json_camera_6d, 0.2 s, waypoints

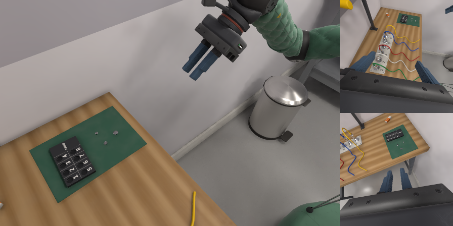R 51 -99 559, -63 72 29, -49 -66 57, 22. L 150 294 107, -58 1 81, 73 -42 53, 110. Camera 527, 3 -64 -76
{"right": {"position": [0.051, -0.099, 0.559], "rotation": [-0.602, -0.212, -0.770, -0.493, -0.660, 0.567], "gripper": 0.022}, "left": {"position": [0.150, 0.294, 0.107], "rotation": [-0.347, -0.906, -0.241, 0.733, -0.423, 0.532], "gripper": 0.110}}

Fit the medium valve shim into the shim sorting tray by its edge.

{"right": {"position": [0.004, -0.079, 0.565], "rotation": [-0.625, -0.201, -0.754, -0.469, -0.676, 0.569], "gripper": 0.022}, "left": {"position": [0.150, 0.294, 0.107], "rotation": [-0.346, -0.907, -0.241, 0.734, -0.422, 0.533], "gripper": 0.110}}
